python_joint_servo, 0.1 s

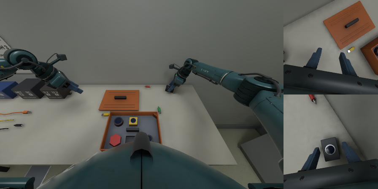R joints 78 29 -89 49 -77 66 -55, 634 -211 32, 13 34 -93, 94 -35 0, 62. L joints 86 77 -83 106 -83 68 -16, 475 332 165, 30 -31 -90, -70 -72 1, 49. Torso joints 366. Base. Head 0 46. Camera 110 0 495, 70 0 -72, 0 -100 0
right.servo_j([1.364, 0.513, -1.562, 0.854, -1.339, 1.153, -0.955])
right.gripper.move(0.062)
left.servo_j([1.501, 1.339, -1.454, 1.854, -1.446, 1.193, -0.274])
left.gripper.move(0.049)
torso.move(0.366)
base.move(0.000, 0.000, 0.000)
head.move(-0.001, 0.801)

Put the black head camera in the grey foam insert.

right.servo_j([1.359, 0.509, -1.563, 0.851, -1.341, 1.147, -0.955])
left.servo_j([1.501, 1.339, -1.454, 1.853, -1.445, 1.193, -0.275])
head.move(0.001, 0.798)
